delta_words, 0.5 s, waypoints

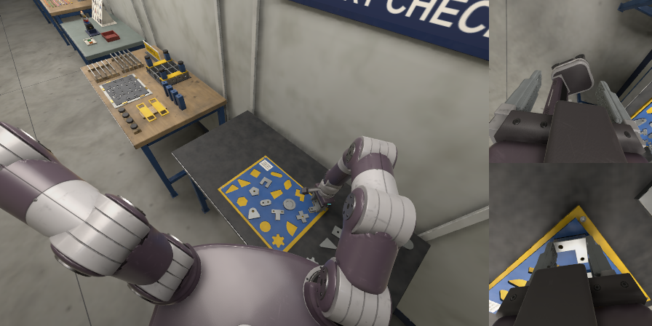R 339 843 387, 1 100 1, 18 1 -98, 51. L -427 682 210, 0 100 0, 65 0 76, 94. Base. Camera 877, 0 80 60, 100 0 0

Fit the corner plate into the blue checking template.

R down 6 near 1 close 10 L right 0 B500500500
